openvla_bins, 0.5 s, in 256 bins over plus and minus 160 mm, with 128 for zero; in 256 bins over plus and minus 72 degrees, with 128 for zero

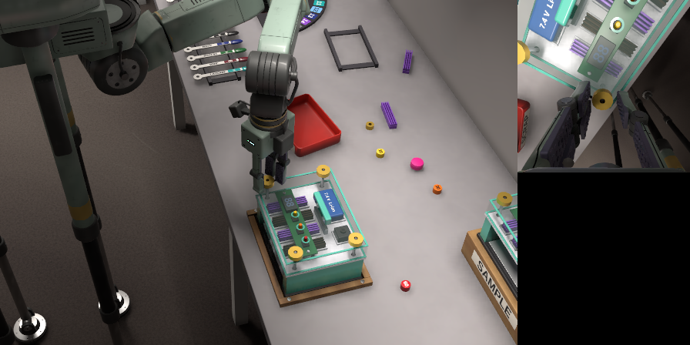R 16 10 1372, 0 69 73, -69 53 -50, 33. Base. Camera 1135, 0 -68 -73

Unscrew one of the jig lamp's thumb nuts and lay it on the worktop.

128 128 128 128 150 151 70 128 128 128
